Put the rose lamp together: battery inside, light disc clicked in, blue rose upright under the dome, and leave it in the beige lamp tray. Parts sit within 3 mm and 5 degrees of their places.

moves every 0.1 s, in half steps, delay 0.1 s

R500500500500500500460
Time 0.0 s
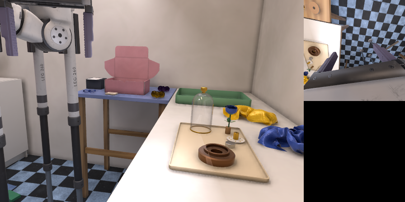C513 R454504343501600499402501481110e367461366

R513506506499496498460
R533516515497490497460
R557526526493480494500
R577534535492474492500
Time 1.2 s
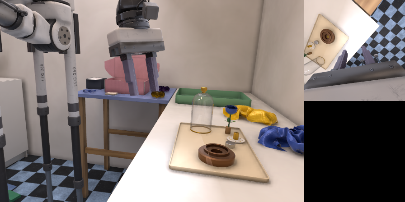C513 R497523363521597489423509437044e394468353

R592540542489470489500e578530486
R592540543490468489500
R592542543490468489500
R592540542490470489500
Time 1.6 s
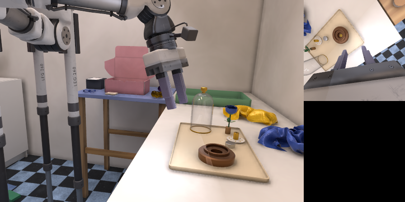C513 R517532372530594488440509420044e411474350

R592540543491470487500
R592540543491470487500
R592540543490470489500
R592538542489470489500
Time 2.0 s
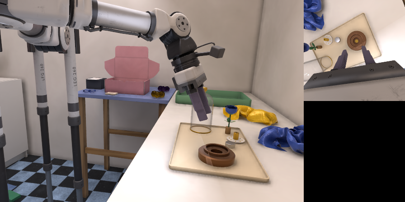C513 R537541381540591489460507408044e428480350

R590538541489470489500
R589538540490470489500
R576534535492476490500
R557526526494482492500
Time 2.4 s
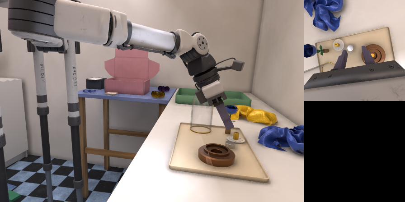C513 R556549390549587492482502402044e444486354

R535514516497488495500
hold
hold
hold
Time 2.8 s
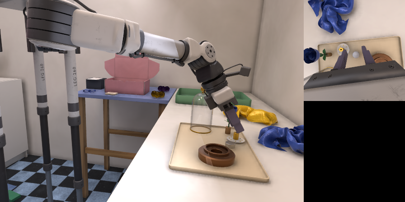C513 R562552393552585494489500401044e451489357

hold
R500504500
R496518501
R491532504
R490542506
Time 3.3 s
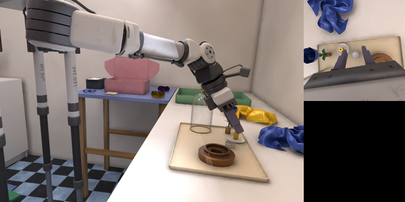C513 R562553393552585494489500401044e450490357

R490544506
R493540502
R498530501
R500516500
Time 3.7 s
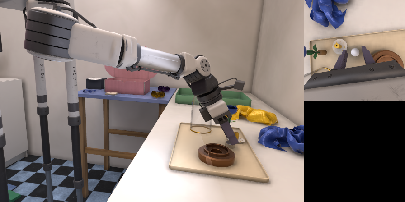C513 R560562394552585494489500401044e450495357

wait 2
R500500500500500500460
R500500500500500500460
R500500500500500500460
hold
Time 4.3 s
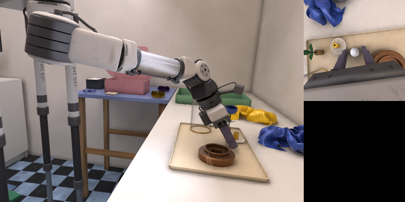C513 R560564394552585494489500401044e450496357

R500500500500500500465
hold
R500496500
R497476497
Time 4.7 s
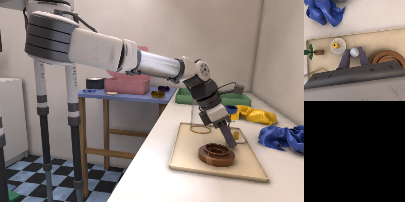C513 R560564394552585494489500401026e450496357

R490454489
R475444470
R458446449
R443468435
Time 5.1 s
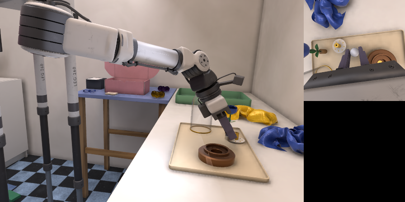C513 R557556391552585494488500401026e446492355

R440492430
R451510443
R465516460e457500490
R483512479
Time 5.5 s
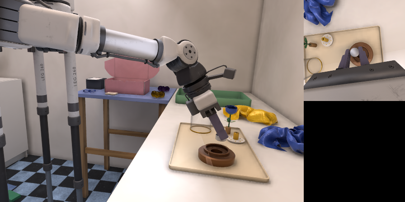C513 R546553378552585494489500401026e431490350

R494506492
hold
hold
hold
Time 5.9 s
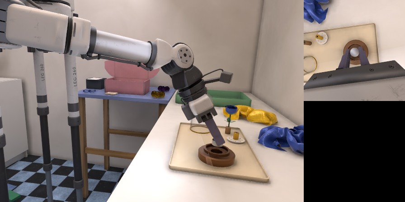C513 R543554375552585494489500401026e428489350

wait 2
R500514500
R500526500
R501530502
R501522502500500500510
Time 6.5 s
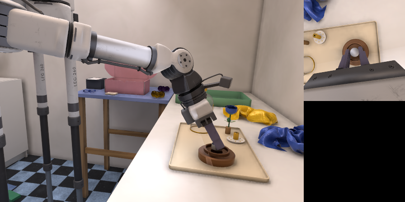C513 R543558375552585494489500401026e428491350

R500512500500500500505
hold
hold
hold
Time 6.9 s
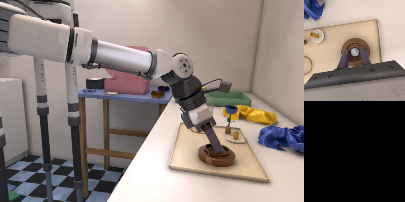C513 R543560375552585494489500401031e428493350

hold
R505480505500498500505
R514464516500496500500
R534470542500488500500
R555486565499478502500
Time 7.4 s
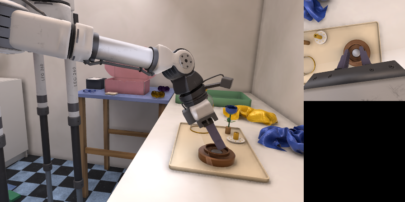C513 R545556377552585495490500401033e430491350

R566494578499474502500
R567494580500474500500
R565494580500474500500
R563496575500474500500
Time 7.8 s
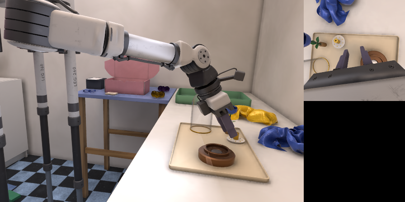C513 R558554392551586504507500400036e445491354

R552496562500480500500
R536498545500486500500
R518498524
R506498508500498500500
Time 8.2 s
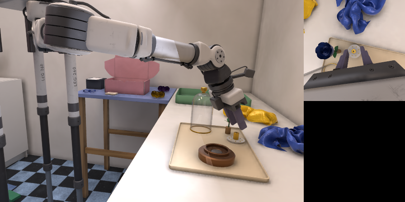C513 R569553405550586511522500402036e458492360

R500498500
hold
hold
hold
R498524499
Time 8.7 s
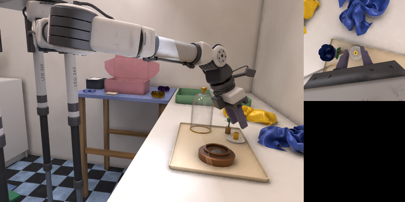C513 R569553406549586512523500403036e458492361

R498546499
R498552499
R500540500
R500522500
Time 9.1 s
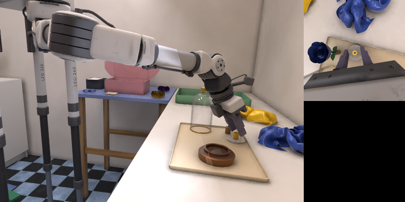C513 R569560406549586512523500403036e459495361

hold
hold
hold
R500500500500500500464
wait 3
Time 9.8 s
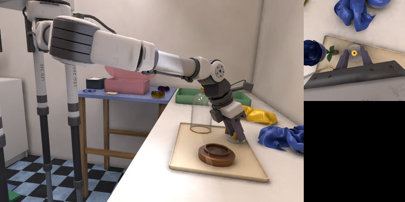C513 R569563406549586512523500403036e459497361

hold
hold
hold
hold
R499488498
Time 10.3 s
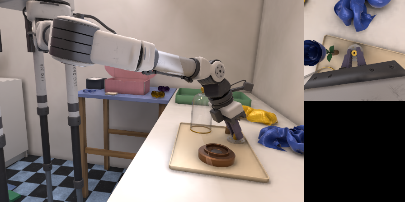C513 R569563406549586512523500403015e459497361

R494466492
R480454474500502500500
R458460449500504500500
R442470431500506500500
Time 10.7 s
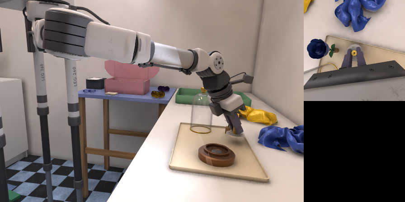C513 R566557402550586511522500402015e456494360

R435478420500506500500
R433488420500506500500
R435498420499506502500
R442504431499506502500
